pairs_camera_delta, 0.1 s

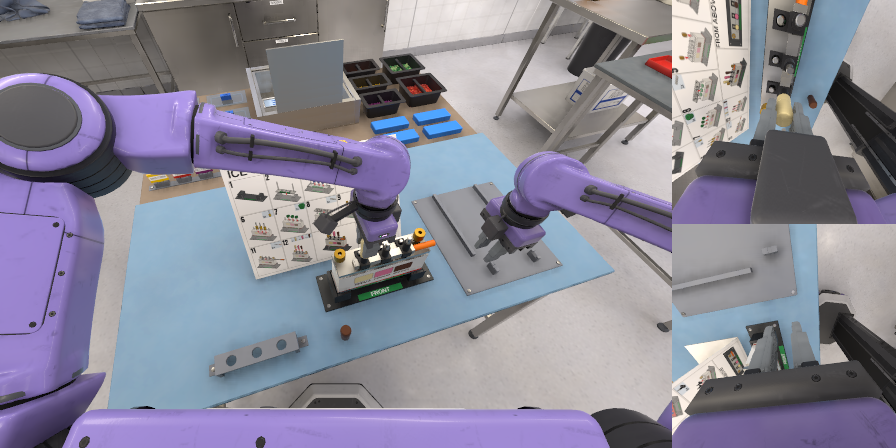R 320 54 594, 0 58 82, 29 78 -55, 23. L 61 41 555, 0 57 82, 30 79 -54, 23. Base. Head 0 55. Camera 694, 0 -58 -82

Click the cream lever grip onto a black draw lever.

R: position x=+1 y=-1 z=+2 rotation rx=-0.1 ry=+0.0 rz=+0.0 | L: position x=-1 y=+6 z=+8 rotation rx=-0.6 ry=-0.3 rz=+0.3 grip=-23 | base forward=+0 left=+0 turn_left=+0.0 | head pan=+0.0 tilt=-0.2
